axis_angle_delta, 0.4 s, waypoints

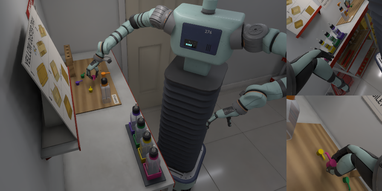R 204 -598 83, 0 -1 -100, 85 -52 1, 15, tips 13 23 104, 18 52 105, 3 50 105. L 336 210 183, 0 0 -100, -50 87 0, 81, tips 13 10 103, 18 -89 104, 3 -90 105. Base. Camera 1042 192 879, -68 -34 -65, -46 89 1

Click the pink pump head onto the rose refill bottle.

right position: 7.6 4.5 5.0; rotation: 0.02 0.00 1.00 14.1; gripper: 0.0; thumb: 0.1 1.1 -0.3; index: -0.1 -0.8 -0.2; middle: 0.0 -0.4 -0.1
left position: 0.1 0.0 0.0
base: 0.0 0.0 0.0
